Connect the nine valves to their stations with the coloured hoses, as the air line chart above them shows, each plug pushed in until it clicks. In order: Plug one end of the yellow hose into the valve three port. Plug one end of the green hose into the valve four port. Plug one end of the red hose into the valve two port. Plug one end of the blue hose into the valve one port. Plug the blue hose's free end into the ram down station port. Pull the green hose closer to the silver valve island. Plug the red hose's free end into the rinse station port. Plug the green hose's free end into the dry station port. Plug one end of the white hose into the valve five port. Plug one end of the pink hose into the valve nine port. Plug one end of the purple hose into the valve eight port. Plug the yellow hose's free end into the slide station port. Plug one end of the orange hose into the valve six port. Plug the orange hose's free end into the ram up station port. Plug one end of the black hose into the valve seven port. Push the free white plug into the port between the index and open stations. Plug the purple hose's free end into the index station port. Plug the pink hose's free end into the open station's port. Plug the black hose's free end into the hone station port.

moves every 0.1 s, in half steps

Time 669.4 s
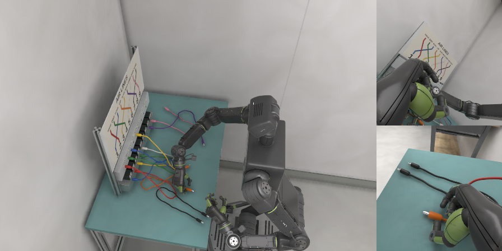C550 R491936496542589482457502410016t517525606i517569608m506543574r490540566l479539559e529882582 L525875455510490599587549496017t517475606i517431608m506456575r490460566l479461559e615894408

R500516502
R500508502
hold
R502498500
hold
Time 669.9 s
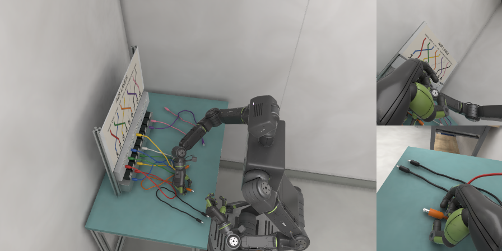C550 R491939496541589481457500410016t517525606i517569608m506543574r490540566l479539559e530884582 L525875454510490599587549496017t517475606i517431608m506456575r490460566l479461559e615894408

hold
R500502502t501505500i501495500
R500506502
R500506500t500504500i500495500
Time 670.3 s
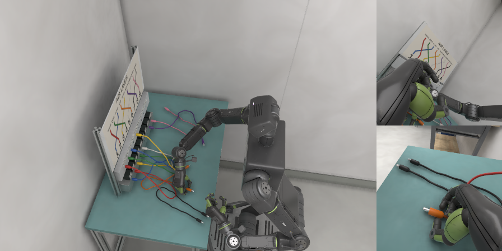C550 R491940496541589481457500410010t518529606i518565608m506543574r490540566l479539559e530884582 L525875455510490599587549496017t517475606i517431608m506456575r490460566l479461559e615894408

R500504500t500502500i500495500
Ri500495500
Rt500502500i501495500
Rt499503500i500495500
